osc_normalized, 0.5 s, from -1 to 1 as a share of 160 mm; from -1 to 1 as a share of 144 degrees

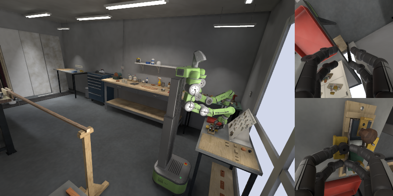R 379 110 50, -29 14 -95, -95 -13 27, 19, tips 18 -17 146, 18 18 147, -18 7 143, -18 -8 143. L 441 475 135, 0 0 -100, 54 84 -1, 26, tips 18 21 146, 18 -21 147, -18 -21 147, -18 21 147. Base. Camera 278 -1432 766, -44 84 -32, 87 49 8

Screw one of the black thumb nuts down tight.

[0.079, -0.033, -0.024, -0.095, -0.003, -0.331, 0.94, 0.000, 0.000, 0.000, 0.000, 0.000, 0.000, 0.000, 0.000, 0.000, 0.000, 0.000, 0.000, 0.000, 0.000, 0.000, 0.000, 0.000, 0.000, 0.59, 0.000, 0.000, 0.000, 0.000, 0.000, 0.000, 0.000, 0.000, 0.000, 0.000, 0.000, 0.000, 0.000, 0.000, 0.000]
